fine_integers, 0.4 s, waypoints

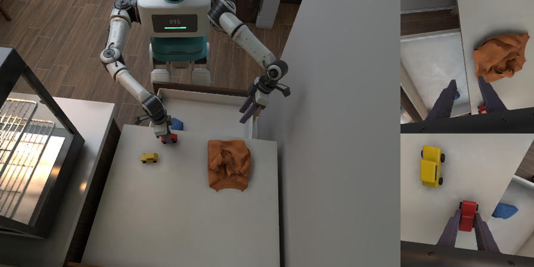R 596 -41 760, -1 14 -99, -100 -8 0, 31. L 562 288 880, 12 -35 -93, 98 -11 17, 50. Base. Camera 1189 69 1829, -49 3 -87, 3 100 1
59645,-4080,76034,-22310,20675,1645,3129,56234,28785,88017,21025,18200,-1961,5035,0,0,0

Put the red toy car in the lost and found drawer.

55541,-4116,79711,-21918,21092,1494,2784,56203,28785,88052,21023,18196,-1956,5035,16,0,1
